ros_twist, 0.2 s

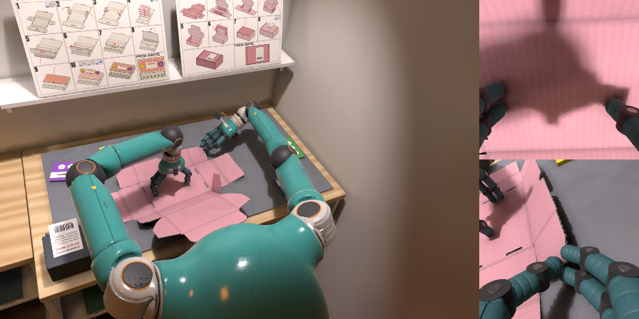R 666 -190 48, -6 82 -56, 95 -14 -30, 0, tips 0 -5 144, 12 10 147, -12 5 147. L 533 -4 27, 0 0 -100, 1 -100 0, 99, tips 0 55 145, 12 -62 146, -12 -62 146. Base. Camera -293 276 1024, 60 -40 -69, -44 -89 13

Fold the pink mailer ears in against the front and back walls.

right_twist: {linear: {x: -0.060, y: 0.015, z: 0.013}, angular: {x: 0.02, y: -0.07, z: -0.01}}
right_gripper: {position: 0.001}
right_thumb: {thumb_x: 0.000, thumb_y: 0.016, thumb_z: -0.008}
right_index: {index_x: 0.000, index_y: -0.012, index_z: -0.007}
right_middle: {middle_x: 0.000, middle_y: -0.015, middle_z: -0.005}
left_twist: {linear: {x: 0.000, y: 0.000, z: 0.000}, angular: {x: 0.00, y: 0.00, z: 0.00}}
left_gripper: {position: 0.099}
left_thumb: {thumb_x: 0.000, thumb_y: 0.000, thumb_z: 0.000}
left_index: {index_x: 0.000, index_y: 0.000, index_z: 0.000}
left_middle: {middle_x: 0.000, middle_y: 0.000, middle_z: 0.000}
cmd_vel: {linear: {x: 0.000, y: 0.000}, angular: {z: 0.00}}
